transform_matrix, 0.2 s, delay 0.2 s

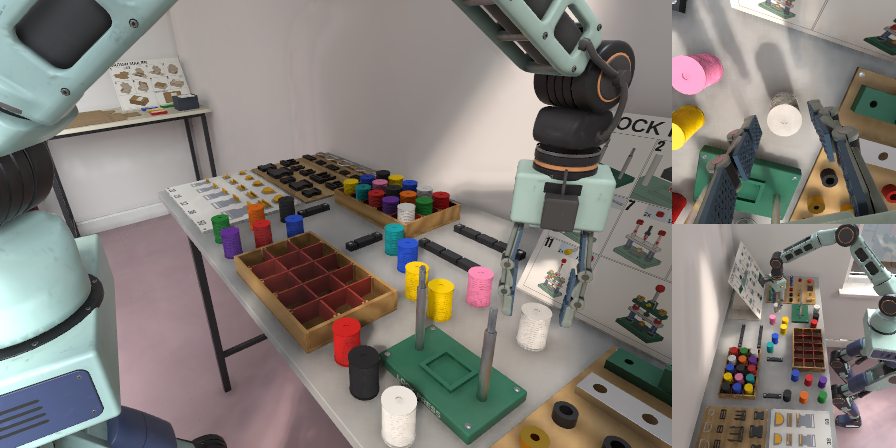R 588 -169 845, -1 0 -100, 62 -78 0, 56. Base. Camera 168 -449 1184, 39 81 -43, 89 -46 -5
matrix: 0.784 0.620 -0.005 0.588 0.620 -0.784 -0.003 -0.169 -0.006 -0.001 -1.000 0.845; gripper: 0.056
base: 0.000 0.000 0.000

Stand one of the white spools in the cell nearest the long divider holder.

matrix: 0.784 0.620 -0.002 0.588 0.620 -0.785 -0.004 -0.169 -0.004 0.002 -1.000 0.836
